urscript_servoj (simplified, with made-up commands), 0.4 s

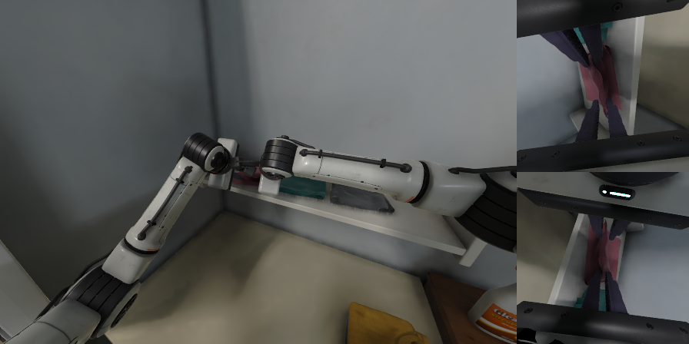R joints 100 14 -90 86 45 -71 -4, 681 4 1164, 84 9 -53, 54 -15 83, 11. L joints 61 8 -30 91 15 -88 -69, 699 99 1161, 83 -11 -55, -53 16 -83, 17. Torso joints 404. Base. Head 3 24. Camera 162 5 1408, 91 4 -41, 5 -100 0
right: servoj([1.7477, 0.2490, -1.5724, 1.4947, 0.7870, -1.2396, -0.0769])
right: rq_move(234)
left: servoj([1.0704, 0.1456, -0.5296, 1.5831, 0.2686, -1.5306, -1.2058])
left: rq_move(222)
set_torso([0.404])
set_base([0.000, 0.000, 0.0000])
set_head([0.0491, 0.4197])

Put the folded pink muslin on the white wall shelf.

right: servoj([1.7524, 0.2490, -1.5689, 1.5067, 0.7900, -1.2512, -0.0719])
right: rq_move(221)
left: servoj([1.0706, 0.1501, -0.5265, 1.5993, 0.2726, -1.5452, -1.2047])
set_base([0.000, 0.000, 0.0003])
set_head([0.0491, 0.4219])
